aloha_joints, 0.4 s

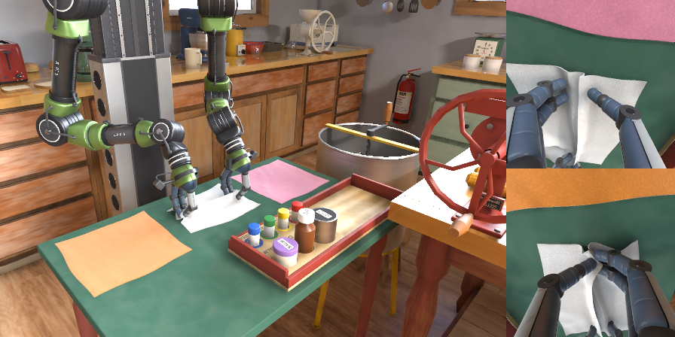R joints -33 -24 123 -23 -66 -143, 338 -99 16, 0 0 -100, -100 1 0, 0, tips 0 0 140, 12 12 144, -12 12 144. L joints -35 -22 121 -25 -68 -139, 348 87 17, 0 -1 -100, 100 6 0, 28, tips 0 4 145, 12 -43 146, -12 -40 146. Torso joints 601. Base. Camera 1152 -595 582, -67 62 -41, 67 74 2
[-0.607, -0.378, 2.115, -0.441, -1.189, -2.418, 0.22, 0.000, 0.004, 0.145, 0.012, -0.043, 0.146, -0.012, -0.040, 0.146, -0.581, -0.423, 2.144, -0.407, -1.148, -2.489, 0.00, 0.000, 0.000, 0.140, 0.012, 0.012, 0.144, -0.012, 0.012, 0.144, 0.601, 0.000, 0.000, 0.000]

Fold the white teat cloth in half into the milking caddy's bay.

[-0.606, -0.379, 2.110, -0.440, -1.186, -2.418, 0.00, 0.000, -0.021, 0.132, 0.012, -0.016, 0.142, -0.012, -0.014, 0.142, -0.581, -0.423, 2.136, -0.410, -1.142, -2.486, 0.00, 0.000, 0.013, 0.133, 0.012, -0.001, 0.138, -0.012, -0.003, 0.138, 0.601, 0.000, 0.000, 0.000]
